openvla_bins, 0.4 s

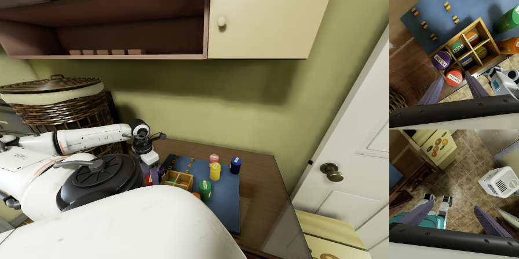R 303 258 -76, 0 88 48, 42 44 -79, 128. L -197 223 588, 0 87 49, 73 33 -59, 68. Base. Head 65 29. Camera 582, 0 -88 -48

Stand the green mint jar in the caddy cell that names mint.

128 128 128 128 128 128 255 129 119 123 128 127 128 135 128 128 128 128 128
